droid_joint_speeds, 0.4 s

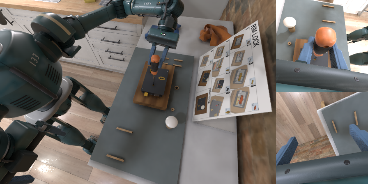R joints 109 41 -70 117 -61 111 -97, 329 -145 296, 0 1 -100, 0 100 1, 110. L joints 74 70 -57 89 -47 86 -64, 457 283 241, 3 -79 -61, -100 -4 1, 33. Torso joints 385. Base. Camera 577 -42 656, -27 39 -88, 89 44 -7

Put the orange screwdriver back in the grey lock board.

[0.00, 0.00, 0.00, 0.00, 0.00, 0.00, 0.00, 0.00, 0.35, -0.49, -0.07, -0.02, -0.35, 0.36, 0.22, 1.00, 0.001, 0.000, 0.000, 0.000]
